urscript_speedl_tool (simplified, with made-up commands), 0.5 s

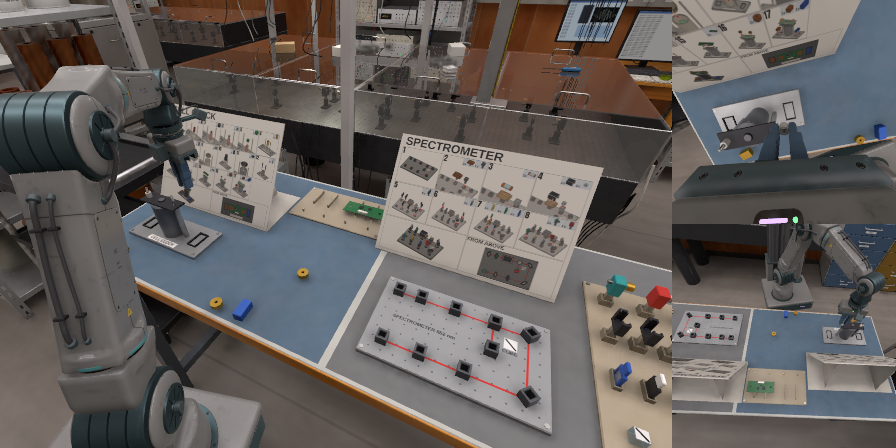R -379 416 698, 0 100 0, 83 0 -56, 13. Base. Camera 595, -1 62 78, 100 1 0

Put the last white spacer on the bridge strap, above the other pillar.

speedl(in_tool([-0.040, -0.046, 0.007, 0.00, 0.00, 0.00]), a=5)
rq_move(233)
set_base([0.000, 0.000, 0.000])
